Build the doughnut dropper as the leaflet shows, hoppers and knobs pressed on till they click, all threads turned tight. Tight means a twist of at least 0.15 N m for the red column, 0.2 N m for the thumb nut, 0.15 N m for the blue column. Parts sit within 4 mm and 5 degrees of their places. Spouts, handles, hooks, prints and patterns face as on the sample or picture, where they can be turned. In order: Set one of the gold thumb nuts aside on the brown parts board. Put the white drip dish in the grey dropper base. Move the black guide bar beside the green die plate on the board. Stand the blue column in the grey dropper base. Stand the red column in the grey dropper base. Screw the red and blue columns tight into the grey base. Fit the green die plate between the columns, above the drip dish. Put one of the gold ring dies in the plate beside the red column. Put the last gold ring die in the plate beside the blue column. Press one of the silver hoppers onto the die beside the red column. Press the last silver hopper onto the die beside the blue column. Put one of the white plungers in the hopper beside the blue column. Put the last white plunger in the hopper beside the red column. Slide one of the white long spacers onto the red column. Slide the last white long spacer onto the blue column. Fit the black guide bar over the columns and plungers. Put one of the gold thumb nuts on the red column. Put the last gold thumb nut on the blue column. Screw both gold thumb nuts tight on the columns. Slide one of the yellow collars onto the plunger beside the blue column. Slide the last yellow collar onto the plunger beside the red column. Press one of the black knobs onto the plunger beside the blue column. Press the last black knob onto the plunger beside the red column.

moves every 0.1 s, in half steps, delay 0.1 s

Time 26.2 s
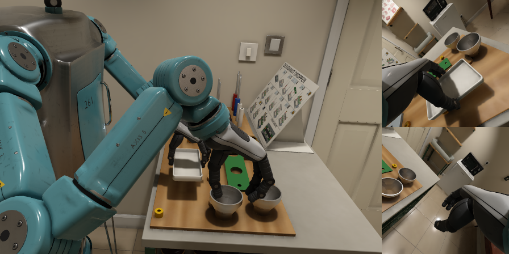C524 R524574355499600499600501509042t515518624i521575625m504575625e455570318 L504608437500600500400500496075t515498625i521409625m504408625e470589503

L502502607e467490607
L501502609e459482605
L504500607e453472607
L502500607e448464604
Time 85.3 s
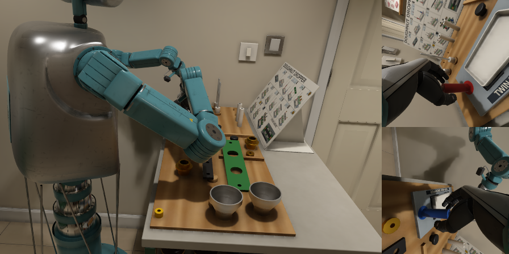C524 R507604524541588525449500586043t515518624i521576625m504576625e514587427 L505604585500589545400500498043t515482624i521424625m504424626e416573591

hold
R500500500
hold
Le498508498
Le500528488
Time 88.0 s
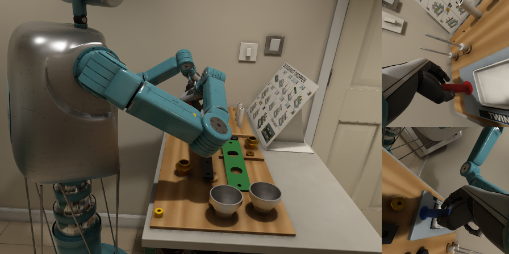C524 R508606523518588544408500538025t516528623i521568624m504570625e518582427 L507605586470590533426500432029t515475624i521431625m504430625e436593562

R506498501502414500500t500496501i500502501 L505498511502404500500e579436442
R506498501500428500500t500499500 L503498510500420500500e568434445
R506500501500438500500 L501500506500432500500e556426457
R504500501500450500500 L499500504502448500500
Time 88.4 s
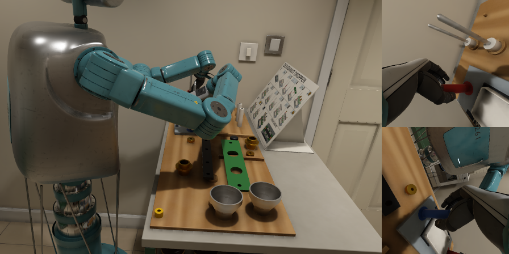C524 R509605523490587547402499481035t515522624i521571626m504571625e518576441 L507605587456589507483500401035t515478624i521428626m504429625e452580551

R502500502500474500500 L500500502502472500500
hold
hold
hold
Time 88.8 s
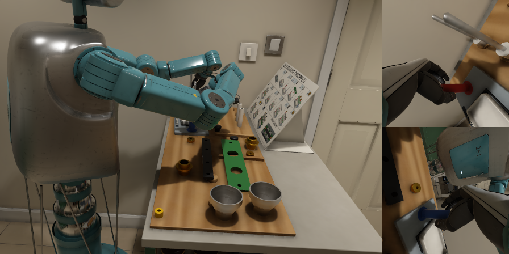C524 R508605523482587545407499464035t515522624i521571626m504571625e517573449 L507605587455589500502501400035t515478624i521428626m504429625e458570547

hold
hold
R502502500
hold
hold
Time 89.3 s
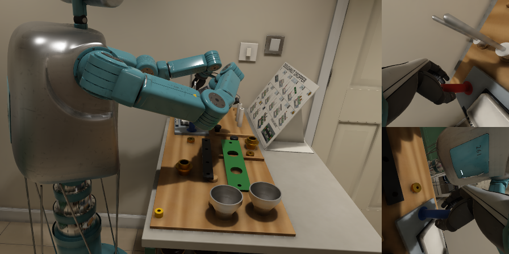C524 R509605523482587545406499465035t515522624i521571626m504571625e517573449 L507605587455589500502501400035t515478624i521428626m504429625e458570547

hold
Rt500504500i500494500m500496500 Lt500495500i500505500m500504500
Rt500505500m500495500 Lt500494500i500506500
Ri500494500m500495500 Li500506500m500504500
Rt500504500i500494500m500495500 Lt500495500i500506500m500505500
Rt500504500i500494500m500495500 Lt500501500i500506500
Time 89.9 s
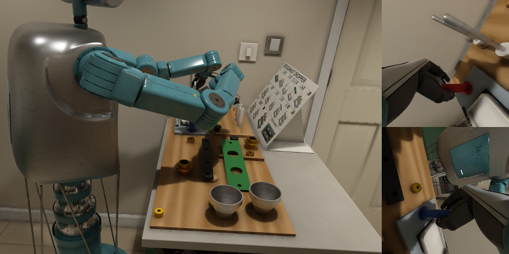C524 R509605523482587545406499465026t515526624i521566626m504567625e517573449 L507605587455589500502501400026t515474624i521434626m504432625e458570547

Ri500493500m500495500 Lt500501500i500506500m500505500
Rt500501500i500499499m500497500 Li500506500m500505500
Rt500504499i500495498m500499499 Lm500505500
Rt501511497i499491497m500497498 Lt500494499i500504498m500500499
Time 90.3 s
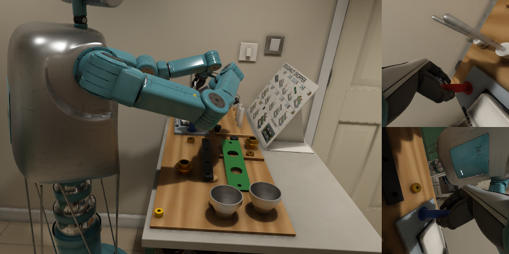C524 R509605523482587545407499464020t515528624i521563627m504563626e517573449 L507605587455589500502501400021t515474624i521439626m504437625e458570547

Rt501516495i499487496m500495497 Lt501489497i499506497m500501498
Rt501514496i499488496 Lt501483496i499509496m500503498
Rt501514496i499487496m500494498
R500500500500514498500 L500500498500510500500t501489498i500508498
